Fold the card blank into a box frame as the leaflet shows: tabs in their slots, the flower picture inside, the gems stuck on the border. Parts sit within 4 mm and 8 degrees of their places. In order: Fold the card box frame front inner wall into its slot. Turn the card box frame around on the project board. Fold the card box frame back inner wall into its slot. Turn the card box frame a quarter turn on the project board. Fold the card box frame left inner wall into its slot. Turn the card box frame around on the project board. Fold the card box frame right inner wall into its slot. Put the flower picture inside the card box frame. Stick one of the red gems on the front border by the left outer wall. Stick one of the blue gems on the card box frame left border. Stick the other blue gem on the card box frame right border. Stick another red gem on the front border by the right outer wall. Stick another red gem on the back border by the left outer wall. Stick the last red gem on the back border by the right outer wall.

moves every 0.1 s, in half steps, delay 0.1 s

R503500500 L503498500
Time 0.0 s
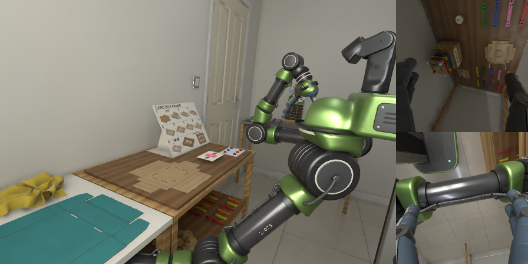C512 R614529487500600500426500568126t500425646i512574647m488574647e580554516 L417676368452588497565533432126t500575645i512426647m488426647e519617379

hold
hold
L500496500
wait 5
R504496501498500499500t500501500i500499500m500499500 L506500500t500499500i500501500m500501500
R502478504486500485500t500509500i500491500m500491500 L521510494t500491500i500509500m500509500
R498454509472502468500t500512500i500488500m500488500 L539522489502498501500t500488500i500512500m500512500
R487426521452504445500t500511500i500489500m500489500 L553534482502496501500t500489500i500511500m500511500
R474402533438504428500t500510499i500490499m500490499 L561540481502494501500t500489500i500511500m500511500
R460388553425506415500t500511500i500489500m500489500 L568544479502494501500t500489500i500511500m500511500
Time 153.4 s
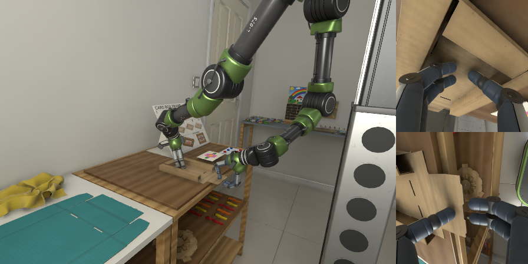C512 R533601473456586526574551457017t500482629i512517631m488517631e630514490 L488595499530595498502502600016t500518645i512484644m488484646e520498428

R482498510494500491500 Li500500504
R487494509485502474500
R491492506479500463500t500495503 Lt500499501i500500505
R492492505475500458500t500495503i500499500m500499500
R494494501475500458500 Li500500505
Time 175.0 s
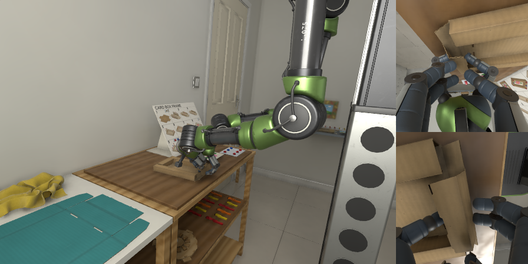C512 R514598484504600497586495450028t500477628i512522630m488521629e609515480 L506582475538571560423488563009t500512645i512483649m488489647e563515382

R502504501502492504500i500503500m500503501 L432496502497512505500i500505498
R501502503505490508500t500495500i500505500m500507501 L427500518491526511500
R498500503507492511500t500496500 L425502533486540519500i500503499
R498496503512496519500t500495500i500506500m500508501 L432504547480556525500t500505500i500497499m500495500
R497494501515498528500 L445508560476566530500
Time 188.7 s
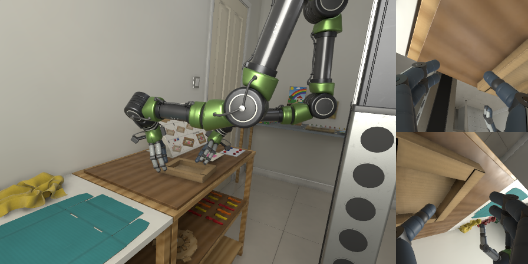C512 R508580481445573459519464409086t500448645i512551646m488552647e626515480 L474574448531595500503500600066t500542646i512459647m488459647e535513397

R432442582432602533500t500489500
R439442596432604533500
R452444609431604534500
R466448621431604534500
R481454628433604536500
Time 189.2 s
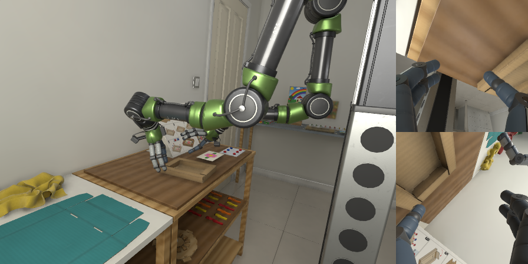C512 R493567500410541486475424441113t500434645i512564646m488565647e623515479 L474574448531595500503500600066t500542646i512459647m488459647e535513397

R493460635433606536500
R511470637433606536500
R525478636433606536500
R540488632433604536500
R552496627433604536500
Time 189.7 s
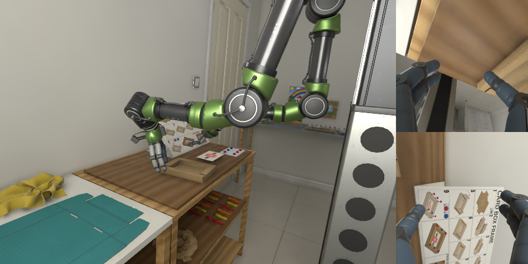C512 R493560529412524541476403505113t500434645i512564646m488565647e620515479 L474574448531595500503500600066t500542646i512459647m488459647e535513397

R563506618433604538500
R571514609433606538500
R578524594433606538500
R584530581432604537500
R585534563433604538500
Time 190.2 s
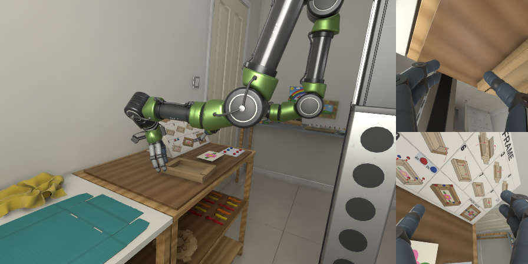C512 R507563553451535580525418551113t500434645i512564646m488565647e616516480 L474574448531595500503500600066t500542646i512459647m488459647e535513397

R584538551433604538500
R580542534433604538500
R574542521432604540500
R565542506432604540500
R555538495432602540500
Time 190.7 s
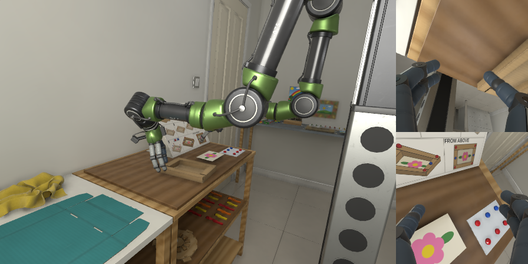C512 R525572562497568574580458542113t500434645i512564646m488565647e613516482 L474574448531595500503500600066t500542646i512459647m488459647e535513397

R544534483432602540500
R534530476432602540500
R520522472433602543500
R508516472434600541500
R497524475443586538500
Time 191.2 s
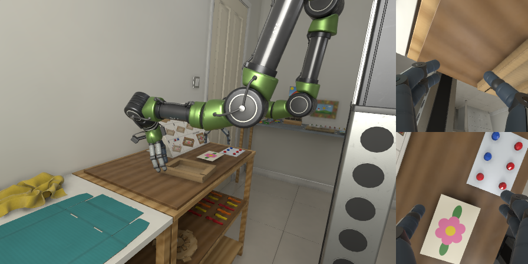C512 R533579557511595528599493485113t500434645i512564646m488565647e611515484 L474574448531595500503500600066t500542646i512459647m488459647e535513397

R493534481455568531500
R494530487471544520500
hold
R499506497
hold
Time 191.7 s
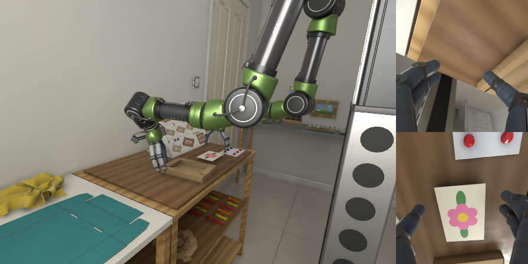C512 R531584553500600500587500450113t500434645i512564646m488565647e609515486 L474574448531595499503500600066t500542646i512459647m488459647e535513396

hold
hold
R500524500
R500546500
R500558500
R500550500
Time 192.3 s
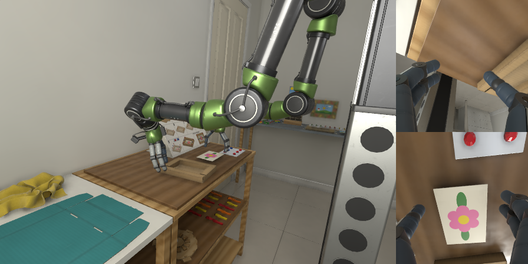C512 R531588554500600500586500450113t500434645i512564646m488565647e609515487 L474574448531595500503500600066t500542646i512459647m488459647e535513396

R503532499
hold
R503504499
Rt500504500i500495500m500497500
Rt500505500m500496500
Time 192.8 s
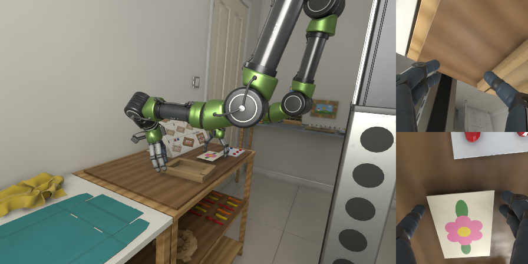C512 R531594554500600500586500450113t500434645i512564646m488565647e607515488 L474574448531595499503500600066t500542646i512459647m488459647e535513396

Rt500505500i500494500
Rt500505500i500496500m500496499
Rm500496499
Rt500501500m500501500
Rt500505501i500495501m500497501
Rt500504500i500496500m500496500
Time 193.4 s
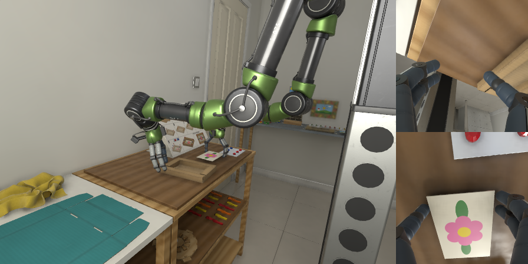C512 R531594554500600500586500450100t500441645i512558646m488559647e607515488 L474574448531595499503500600066t500542646i512459647m488459647e535513396

Rt500505500i500495500m500489500
Rt500499500i500499500m500501500
Rt500503500i500497500m500501500
Rt500506501i500496501m500500501
R501498498i500496501
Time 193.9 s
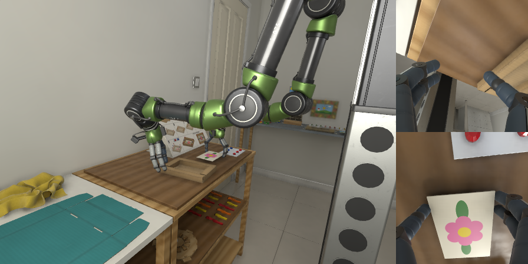C512 R531594554500600500586500450094t500444646i512555646m488556647e607515488 L474574448531595499503500600066t500542646i512459647m488459647e535513396

R501494498t500506500i500494500m500496500
R501486498t500505500i500493500
R501474498
R501462498
R501450498
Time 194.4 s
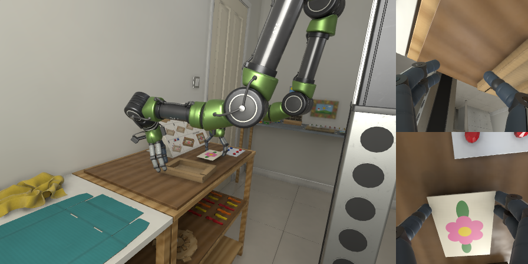C512 R531592554500600500586500450092t500445645i512554646m488555647e608515488 L474574448531595499503500600066t500542646i512459647m488459647e535513396

R503446499
R503460499
R503476499
hold
hold
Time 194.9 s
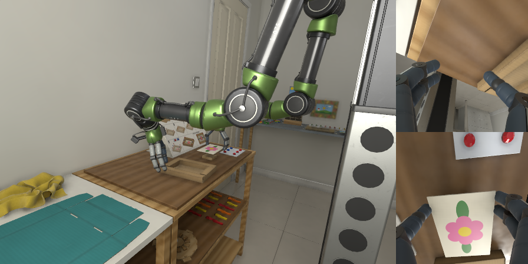C512 R531584554500600500586500450092t500445645i512554646m488555647e609515486 L474574448531595500503500600066t500542646i512459647m488459647e535513396

hold
hold
R477496469503482502500
R453492440506464502500
R437488416510444504500
R431488407511430505500
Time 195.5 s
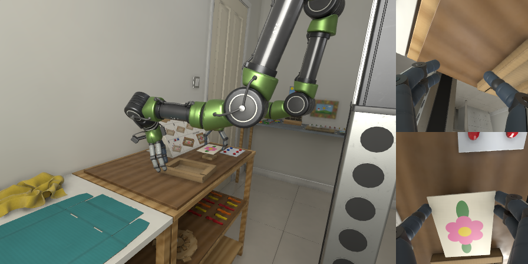C512 R528584550500600502590501457092t500445645i512554646m488555647e609515486 L474574448531595499503500600066t500542646i512459647m488459647e535513397

R429488406513418506500
R429488406515410507500
R429486406516406508500
R429486406516402508500
R429486406516402508500 L501498498
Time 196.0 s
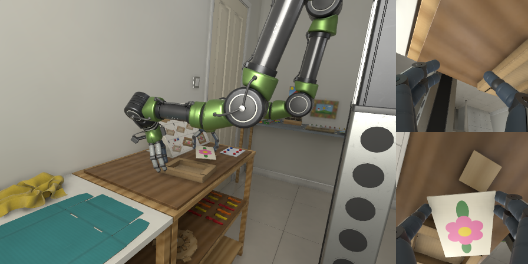C512 R513581531493599510599505512092t500445645i512554646m488555647e609515485 L474575448531595499503500600066t500542646i512459647m488459647e535513397

R429488406516402508500
R429488406515406507500
R428486407513412506500
R430486409513422506500
R433488411511432505500
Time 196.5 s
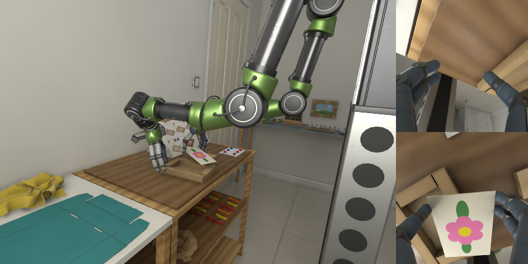C512 R498579512481597513569504572092t500445645i512554646m488555647e601514486 L473574448531595499503500600066t500542646i512459647m488459647e535513396

R442498423508452503500
R456510439503470502500
R472526461
R488536481
R497544493
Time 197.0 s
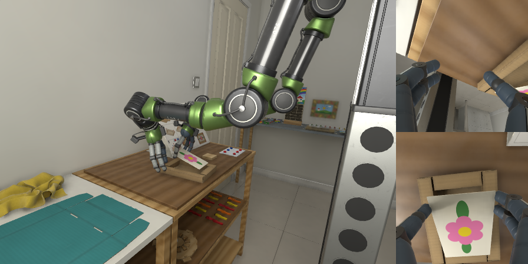C512 R487580498475596511542500591092t500445645i512554646m488555647e591512487 L473574448531595500503500600066t500542646i512459647m488459647e535513396

R501544498500500500500
R506536499
R508524498t500504500i500496500m500498500
R508512498t500501500i500499500m500499500
R507504497t500499500i500501500m500501500
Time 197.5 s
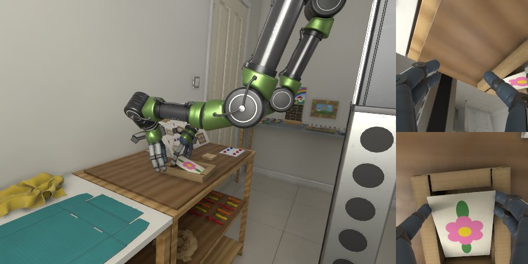C512 R486588497475596511541500591093t500445645i512554646m488555647e589512487 L473574448531595500503500600066t500542646i512459647m488459647e535513396

Rt500498500i500502500m500502500
Rt500497500i500503500m500504500
Rt500496500i500504500m500505500
Rt500495500i500505500
hold
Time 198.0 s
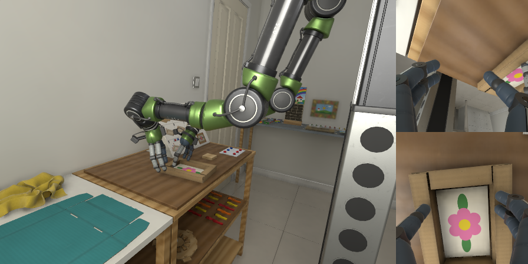C512 R487588497475596511541500591099t500442645i512557646m488558647e589512487 L473574448531595500503500600066t500542646i512459647m488459647e535513396

hold
hold
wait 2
R502486501
R502474501t500505500i500495500m500496500
R504460505500502500500t500512500i500487500m500488500
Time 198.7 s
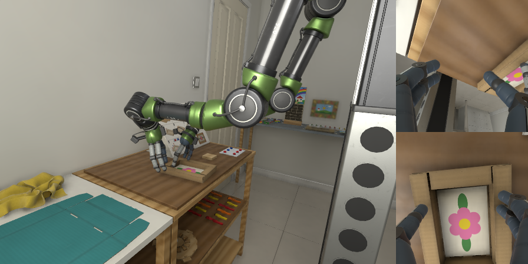C512 R487587497475596511541500591105t500438645i512561646m488560647e590512487 L473574448531595500503500600066t500542646i512459647m488459647e535513396

R507456511500506500500t500512500i500487500
R515462536499516497500t500512500i500487500m500488500
R525474561497528493500t500512494i500487493m500488495
R537488585496540491500t500512490i500487489m500488491
R544498599496548491500t500514485i500487485m500487485
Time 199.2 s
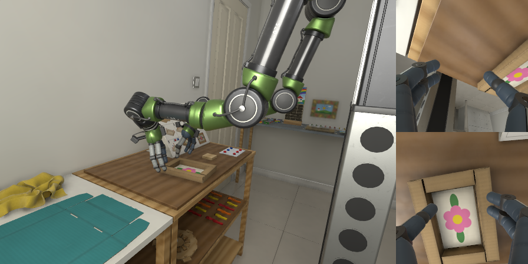C512 R489581503478597513550500586068t500456643i512541643m488543645e592513487 L473574448531595500503499600066t500542646i512459647m488459647e535513396

R551504603496552491500t500512489i500489490m500489488
R554506605495554492500t500511493i500490494m500490492
R560506604494556491500t500510497i500490498m500490497
R565508600493556493500t500506499i500494499m500494499
R570506599493558493500t500505500i500495500m500495500
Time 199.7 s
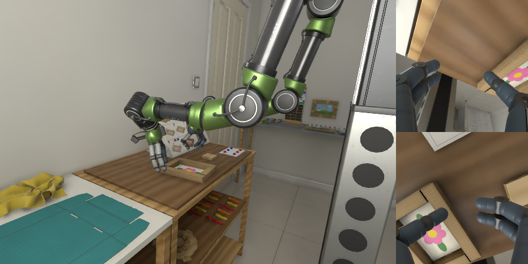C512 R500582525489598515579499562034t500474630i512524631m488526631e596513490 L473574448531595500503499600066t500542646i512459647m488459647e535513396

R572506595494558494500t500502500i500499500m500498500
R575504595493560496500t500503499i500498500
R577506591493560496500t500502500i500498500m500497500
R582506587492560497500t500502499m500499499
R586504585492562497500t500501500m500497500
